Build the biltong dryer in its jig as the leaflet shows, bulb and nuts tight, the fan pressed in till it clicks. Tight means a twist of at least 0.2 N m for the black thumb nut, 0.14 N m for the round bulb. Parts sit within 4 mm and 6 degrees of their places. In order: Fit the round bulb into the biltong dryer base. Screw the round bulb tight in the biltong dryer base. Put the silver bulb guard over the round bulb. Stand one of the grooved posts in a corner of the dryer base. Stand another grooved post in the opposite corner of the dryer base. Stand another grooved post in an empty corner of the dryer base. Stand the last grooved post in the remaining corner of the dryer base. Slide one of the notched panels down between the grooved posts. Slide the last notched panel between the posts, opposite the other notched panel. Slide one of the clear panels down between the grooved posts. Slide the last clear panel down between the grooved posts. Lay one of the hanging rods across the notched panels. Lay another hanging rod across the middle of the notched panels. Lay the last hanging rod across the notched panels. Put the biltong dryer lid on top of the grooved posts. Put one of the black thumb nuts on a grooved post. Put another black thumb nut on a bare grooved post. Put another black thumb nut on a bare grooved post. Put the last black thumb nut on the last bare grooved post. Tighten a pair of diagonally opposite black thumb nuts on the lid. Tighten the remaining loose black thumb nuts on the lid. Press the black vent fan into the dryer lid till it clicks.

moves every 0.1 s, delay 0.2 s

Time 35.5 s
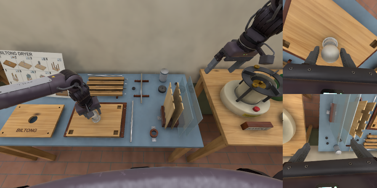C554 R579594349483598510403485481110e618529273 L431667335500600499421500439056e387564285 E496554

L500500499500448500500
L499500499500448500500e500506498
L499499499500449500500
L500499499500449500500
L499500498500448500500
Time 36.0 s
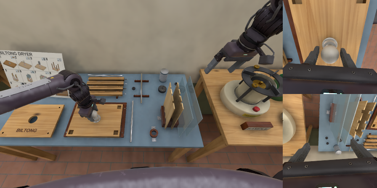C554 R579594349483598510403485481110e618529273 L431667335500600499507499400056e387568283 E496554

L499499499500448501500
L500499499500449501500
L501500499500449500500e503507500
L500500499500448500500
L499499499500448500500
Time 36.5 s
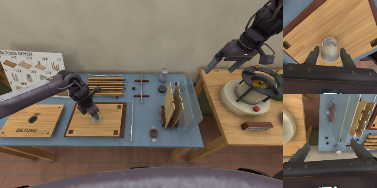C554 R579594349483598510403485481110e618529273 L431666335500600500582500442056e387572282 E496554

L499499499500449500500
L500499499501449500500e502505499
L500500499500452500500
L499499500500470500500
L500500498500490500500
